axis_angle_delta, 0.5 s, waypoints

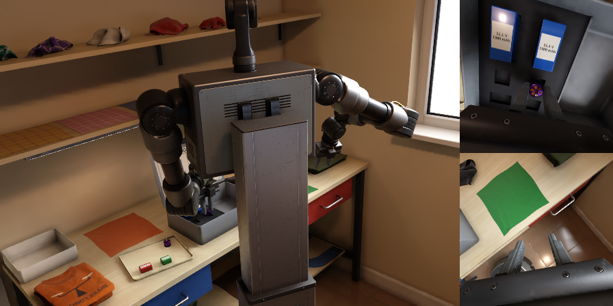R 428 -469 984, 43 0 -90, 0 -100 0, 46. L 467 49 864, 0 0 -100, 42 -91 0, 27. Base. Camera -1118 421 1746, 89 -27 -36, -32 -95 -7

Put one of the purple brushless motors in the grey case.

right position: 0.0 0.0 0.0
left position: -0.1 -0.1 -0.9; gripper: 1.9
base: 0.0 0.0 0.0
